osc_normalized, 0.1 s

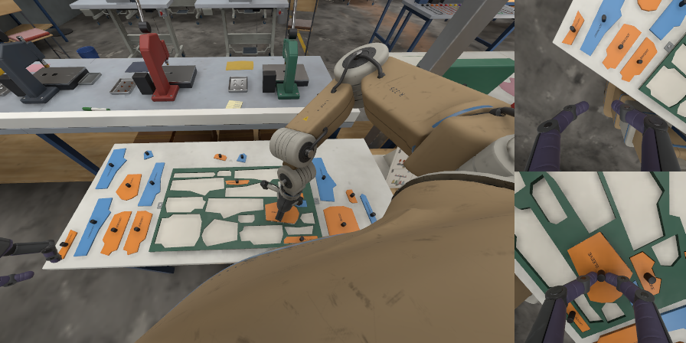R 230 -213 37, 0 0 -100, 55 -83 0, 8, tips 0 -11 146, 0 14 146. L 330 364 183, 0 0 -100, 19 -98 0, 33, tips 0 25 146, 0 -25 147. Base. Head -28 56. Camera 80 -32 604, 49 -26 -83, -47 -88 0

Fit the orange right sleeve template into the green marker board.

[0.000, 0.000, -0.009, 0.000, 0.000, 0.000, 1.00, 0.000, 0.000, 0.000, 0.000, 0.000, 0.000, 0.000, 0.000, 0.000, 0.000, 0.000, 0.000, 0.47, 0.000, 0.000, 0.000, 0.000, 0.000, 0.000, 0.000, 0.000, 0.000, 0.000, 0.000]
